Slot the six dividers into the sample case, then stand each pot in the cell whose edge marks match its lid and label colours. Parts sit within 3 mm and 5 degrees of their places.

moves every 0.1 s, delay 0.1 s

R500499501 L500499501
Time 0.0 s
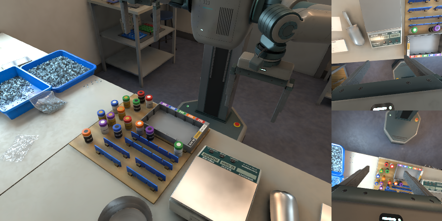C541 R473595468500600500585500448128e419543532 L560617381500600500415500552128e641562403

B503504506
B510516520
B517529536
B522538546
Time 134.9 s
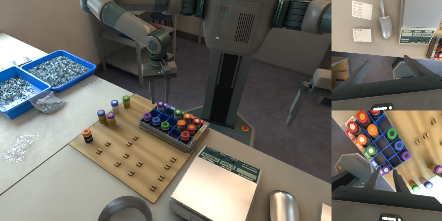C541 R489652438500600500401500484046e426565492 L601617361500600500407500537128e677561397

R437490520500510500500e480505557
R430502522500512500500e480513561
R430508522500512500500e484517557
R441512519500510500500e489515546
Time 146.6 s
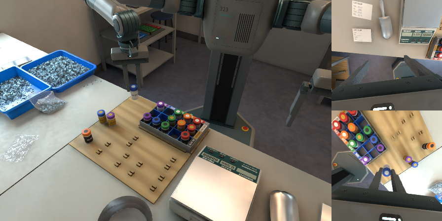C541 R467637437499600500401499483030e421561510 L601617361500600500407500537128e677562397

R575491489e526483445
R569498490e527488447
R559511492e524497453
R541526495e518509463
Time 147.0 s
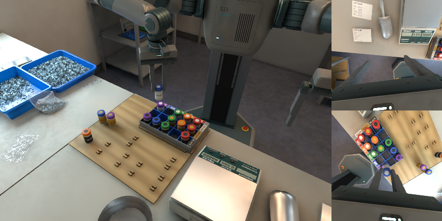C541 R492635433499600500401499483030e429554492 L601617361500600500407500537128e677561397

R522538498e510518475
R508538500
R502530501
R500518501
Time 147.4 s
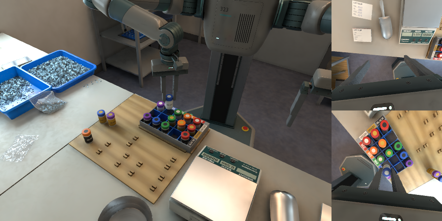C541 R500647432500600501401500483030e434558481 L601617361500600500407500537128e677562397

hold
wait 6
R499499501
hold
hold
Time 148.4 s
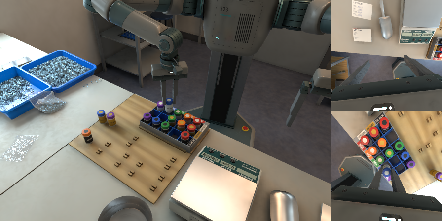C541 R500650432500600500401500483030e434561481 L601617361500600500407500537128e677562397

hold
R500510500
R501520500
R501525500
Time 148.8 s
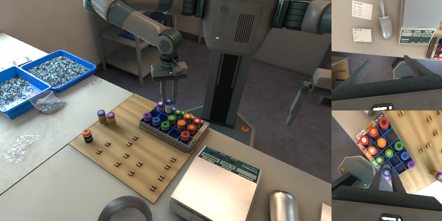C541 R499652431500600500401500483030e433562481 L601617361500600500407500537128e677562397

R501522500
R500514501
R500508502
R500503501499500500500
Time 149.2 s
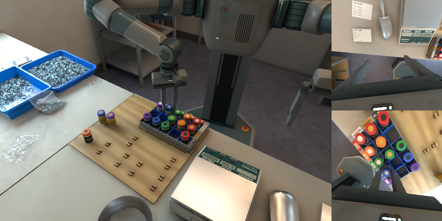C541 R500659431500600500401500483030e434567479 L601617361500600500407500537128e677562397

R500501501499500500515
hold
R500500501500500500500
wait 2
R500499501
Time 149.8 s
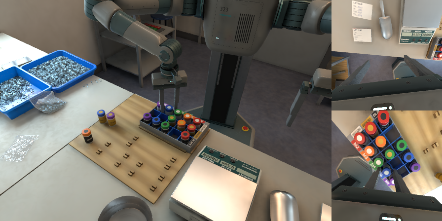C541 R499660431500600500401500483045e433568479 L601617361500600500407500537128e677562397

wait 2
R500485501
R497471501e499484506
R485459498500497500500e494478516
R471457496500494500500e489480525
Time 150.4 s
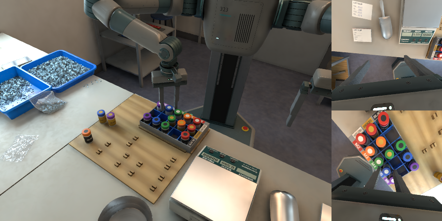C541 R499656431500600500401500483045e433565480 L601617361500600500407500537128e677562397

R453467493500490500500e484487533
R440480491500487500500
R431493490500484500500
R429502489500482500500
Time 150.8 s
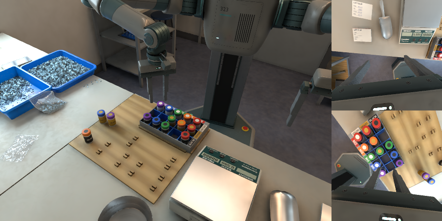C541 R486644429500600500404500473045e429560490 L601617361500600500407500537128e677562397

R429508489500481501500
R430511489500482501500
R431513490500483501500e493513513
R435515490500486501500e495511509
